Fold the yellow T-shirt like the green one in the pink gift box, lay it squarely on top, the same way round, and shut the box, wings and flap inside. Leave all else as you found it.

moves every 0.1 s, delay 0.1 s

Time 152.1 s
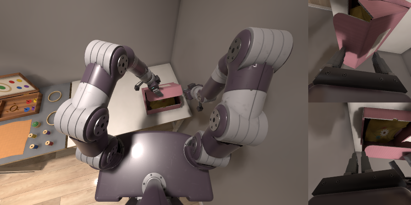C562 R552661360491577563410520462015e554549308 L509666364544589510477501597081e469562316 E500562

R491493500501491494500
R488492500501488492500
R487492500501487491500
R488493500501487490500
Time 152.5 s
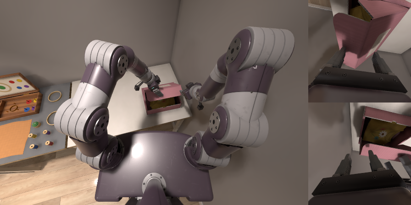C562 R548658361489577563418529451052e552547305 L509666364544589510477501597081e469562316 E500562

R488494501501487490500
R488496501501487491500
R489496500501486491500
R490497500501486490500
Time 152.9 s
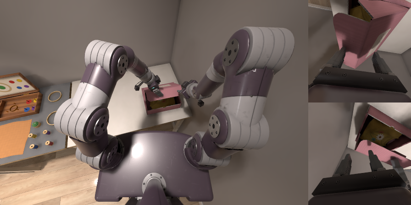C562 R544656361488578562434540437052e549546303 L509666364544589510477501597081e469562316 E500562

R490497501502487490500
R489498501501487491500
R489499501501486491500
R490499501501486490500
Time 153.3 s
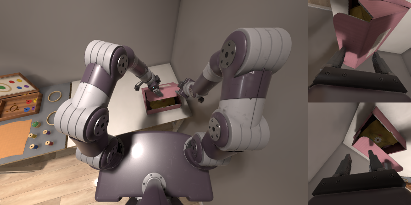C562 R539655362487579560454549426052e546545302 L509666364544589510477501597081e469562316 E500562

R490500501501487490500
R490501502501487491500
R489502502501487491500
R490502502501487491500
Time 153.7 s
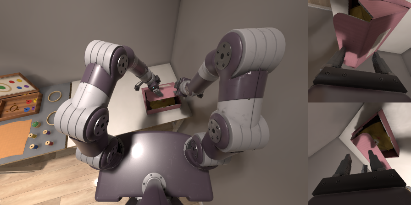C562 R535656363487580559477555420052e544546303 L509666364544589510477501597081e469562316 E500562

R490503501501487490500
R491504502501486490500
R491505503501486491500
R492508502501488492500
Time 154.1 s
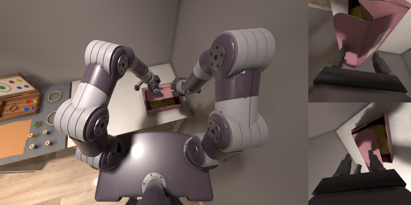C562 R531658364487581557502557418052e542548305 L509666364544589510477501597081e469562316 E500562

R492510502501490493500
R494510501501494495500
R497508501501497498500
R499505499
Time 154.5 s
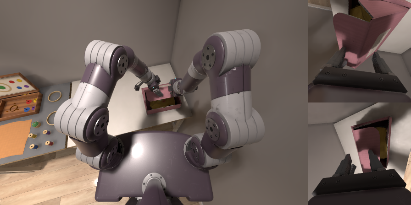C562 R528662366488582556517557420052e540551308 L509666364544589510477501597081e469562316 E500562

R500502499500499500500
hold
hold
hold
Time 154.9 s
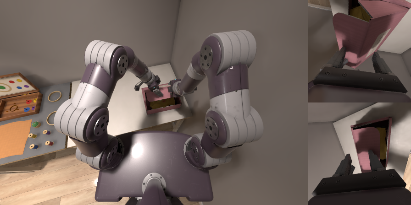C562 R528663366487582556518557420052e540551309 L509666364544589510477500597081e470562316 E500562

L498493500500500500495
L496486502
L493482507501500500495
L491482513502501500495
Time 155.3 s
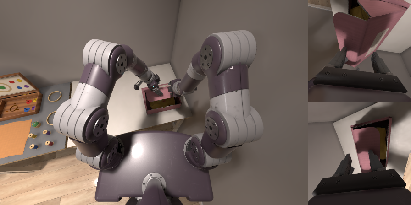C562 R528663366487582556518557420052e540551309 L508663364544589510477500597076e468560315 E500562

L490485522504501501500
L489490529505500501495
L490499536505500501500
L493510538505500501495
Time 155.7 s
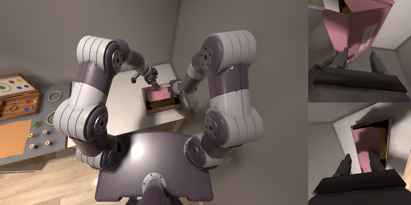C562 R528663366487582556518557420052e540551309 L504658375543589515478495597066e466561319 E500562

L498520538505500501500
L501527536505500501495
L504531534505500501500
L505535531505500501495
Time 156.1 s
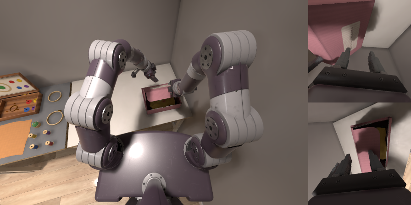C562 R528663365487582556518557420052e540551309 L503667391542589520479489597056e467574330 E500562

L507536528505499501500
L508536526504499501500
L511536524503500500500
L513536522503500500500
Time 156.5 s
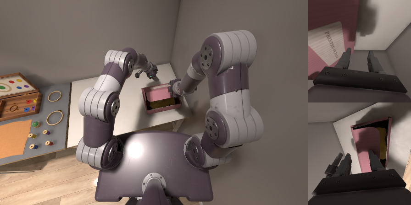C562 R528663365487582556518557420052e540551308 L506682404540588524479484596051e470591338 E500562

L515533518
L515530515
L514527512
L513524509
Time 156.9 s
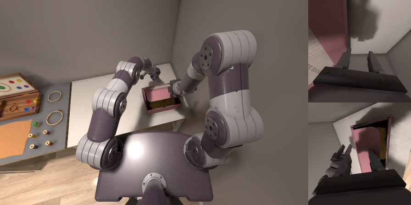C562 R528663365487582556518557420052e540551308 L512696411540588525479482596051e474608342 E500562

L511521505
L509519501
L506515499
L504511499
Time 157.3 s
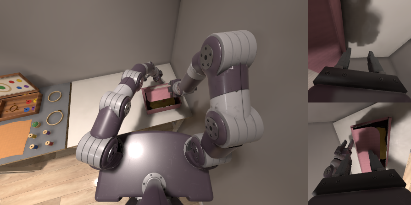C562 R528663365487582556518557420052e540551308 L516705414540588525479482596051e476619342 E500562

L502506499
hold
hold
hold
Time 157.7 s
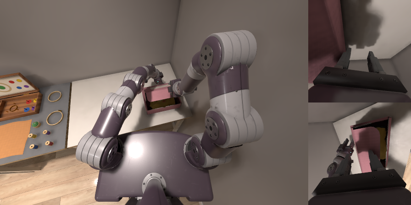C562 R528663365487582556518557420052e540551308 L517708414540588526479481596051e476621342 E500562

R499502500
R499505500
R499508500
R499509501
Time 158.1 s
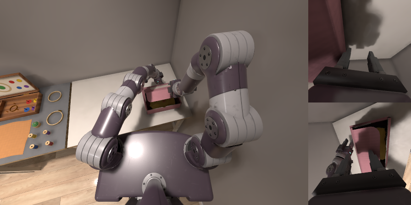C562 R528665365487582556518557420052e539552310 L517708414540588526479481596051e476621342 E500562

R499509501
R499509501
R499510501
R499510501
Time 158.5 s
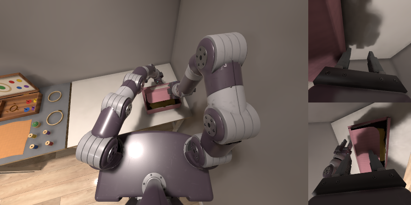C562 R528669366487582555518557420052e539555313 L517707414540588526479481596050e476621342 E500562

R499510501
R499511501
R499512501500500500500
R499512501
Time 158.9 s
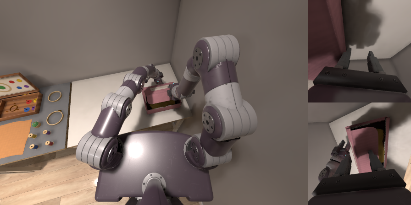C562 R528674366487583555518556419053e538559317 L517707414540588526479481596050e476621342 E500562

R499512500
R499512500500500500500
R499512500
R499513499500500500500
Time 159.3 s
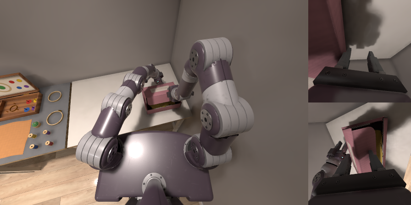C562 R528679365488583554518555419053e537563320 L517707414540588526479481596050e476621342 E500562

R500513499
R500512499500500500500
R500512499
R500512499499500500500
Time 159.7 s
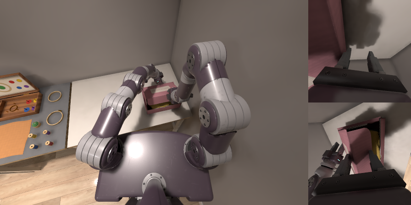C562 R528684364488584553519554418053e537567323 L517707414540588526479481596050e476621342 E500562

R500511498
R499509499
R499507499500500500500
R499506500
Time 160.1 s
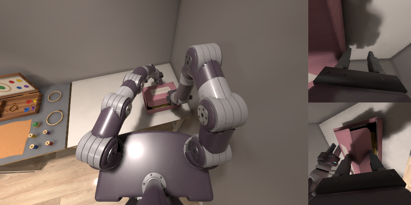C562 R529688363488585552519553418054e537571325 L517707414540588526479481596050e476621342 E500562

hold
R499501501500500500500
hold
hold
R499502501
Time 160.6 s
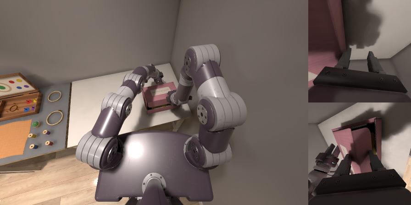C562 R529689363488585552519553417054e536571325 L517707414540588526479481596050e476621342 E500562

R499504501
R499507501
R499508500
R499509500
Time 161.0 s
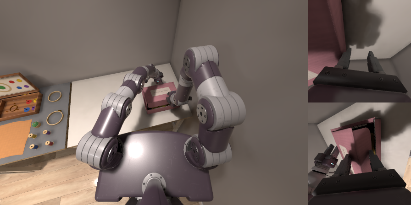C562 R529691363488585552519553417054e536574327 L517707414540588526479481596050e476621342 E500562

R499508501
R499507500
R499505500
R500502499
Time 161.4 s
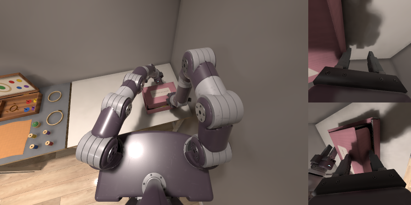C562 R529694363488585552519553417054e536577328 L517707414540588526479481596050e476621342 E500562

R500499498
R501497495
R501495491
R502495489
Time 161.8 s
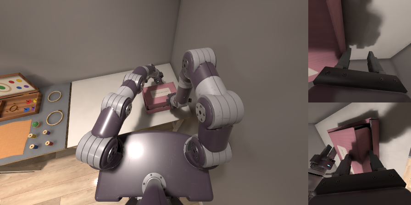C562 R529693361488585552519553417053e536575327 L517708414540588526479482596050e476621342 E500562

R502497489
R502497492
hold
R500499498
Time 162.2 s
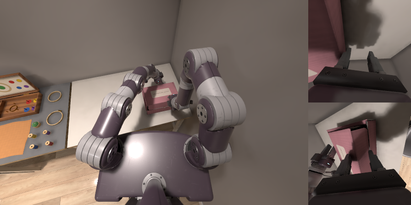C562 R530692358488585552519553418052e537575326 L517708414540588526479482596051e476621342 E500562

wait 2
R500501499
R500503498
R500505497
R500507497
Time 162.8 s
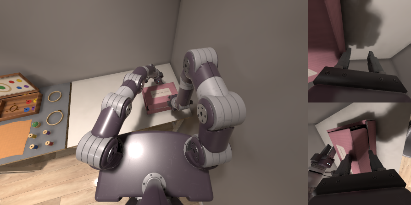C562 R530693357488584552519554418053e537576327 L517708414540588526479481596051e476621342 E500562

R500508497
R500508497
R500508497
R500508497
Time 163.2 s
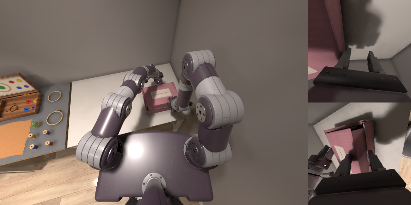C562 R530697357488585552519553418053e536579328 L517708414540588526479481596051e476621342 E500562

R500507498
R500507498
R500506498
R500505498
